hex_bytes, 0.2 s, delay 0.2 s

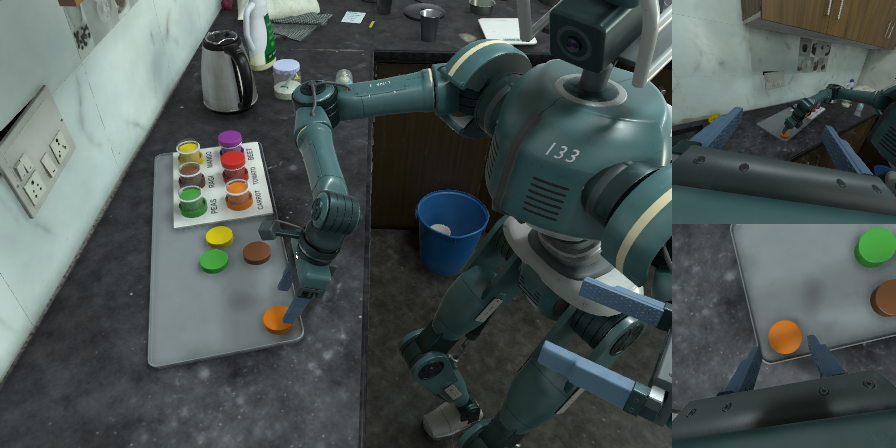R -91 731 612, -42 91 -7, -19 -1 98, 64. L 224 412 318, -79 7 61, 61 16 78, 110. Base. Camera 1652, -1 67 74, 100 1 0

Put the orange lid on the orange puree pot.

80280D8DF8008008006BC800800800800800800000800800800
